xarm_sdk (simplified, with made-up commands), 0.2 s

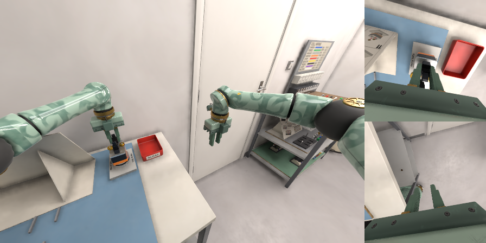R 582 -219 125, 0 0 -100, 36 -93 0, 27. L 644 230 138, 0 0 -100, 34 -94 0, 19. Base. Head -8 31. Camera 178 -12 492, 85 -12 -52, -14 -99 0
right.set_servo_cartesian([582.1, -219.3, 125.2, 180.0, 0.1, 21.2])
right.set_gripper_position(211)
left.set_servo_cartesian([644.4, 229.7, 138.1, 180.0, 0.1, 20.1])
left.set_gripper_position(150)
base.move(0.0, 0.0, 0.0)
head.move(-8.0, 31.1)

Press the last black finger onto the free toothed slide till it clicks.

right.set_servo_cartesian([582.1, -219.5, 125.2, 180.0, 0.1, 21.2])
left.set_servo_cartesian([644.0, 229.8, 135.5, 180.0, 0.1, 20.1])
left.set_gripper_position(72)
